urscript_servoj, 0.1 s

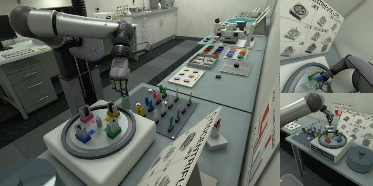R joints 124 46 56 98 -105 -93 111, 540 -251 217, 2 -4 -100, 43 -90 4, 0, tips 12 33 104, 14 42 105, 6 38 52, -8 36 47. Torso joints 722. Base. Camera 854 -571 489, -52 67 -52, 81 59 -5
servoj([2.1636, 0.7943, 0.9773, 1.7168, -1.8336, -1.6193, 1.9347])
rq_move(255)
set_thumb([0.012, 0.033, 0.104])
set_index([0.014, 0.042, 0.105])
set_middle([0.006, 0.038, 0.052])
set_ring([-0.008, 0.036, 0.047])
set_torso([0.722])
set_base([0.000, 0.000, 0.0000])

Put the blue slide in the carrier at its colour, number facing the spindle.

servoj([2.2373, 0.9245, 0.9226, 1.7043, -1.8274, -1.7445, 1.9990])
set_thumb([0.014, 0.043, 0.101])
set_index([0.015, 0.033, 0.102])
set_ring([-0.008, 0.035, 0.047])
